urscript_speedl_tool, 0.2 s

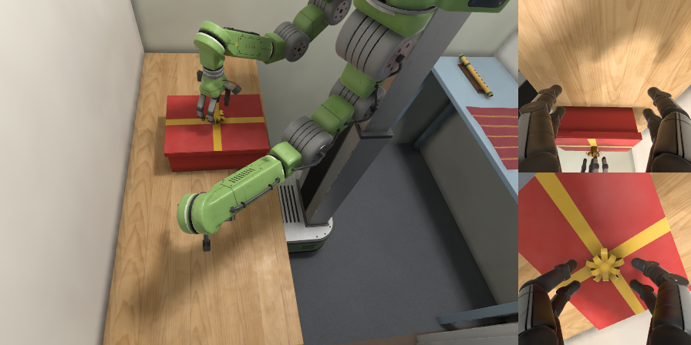R -78 719 698, 0 100 0, -41 0 -91, 77, tips 18 -47 146, 18 47 146, -18 47 146, -18 -47 146. L -74 764 347, -4 90 43, -99 0 -11, 125, tips 18 71 147, 18 -70 147, -18 -70 147, -18 70 147. Base. Camera 894, 8 84 54, 100 -10 0

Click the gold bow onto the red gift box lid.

speedl(in_tool([-0.093, -0.063, -0.049, 0.00, 0.00, 0.13]), a=5) # right
rq_move(94) # right
set_thumb([0.000, -0.006, 0.000]) # right
set_index([0.000, 0.005, 0.000]) # right
set_middle([0.000, 0.005, 0.000]) # right
set_ring([0.000, -0.005, 0.000]) # right
speedl(in_tool([0.000, 0.000, 0.000, 0.00, 0.00, 0.00]), a=5) # left
rq_move(4) # left
set_thumb([0.000, 0.000, 0.000]) # left
set_index([0.000, 0.000, 0.000]) # left
set_middle([0.000, 0.000, 0.000]) # left
set_ring([0.000, 0.000, 0.000]) # left
set_base([0.000, 0.000, 0.00])
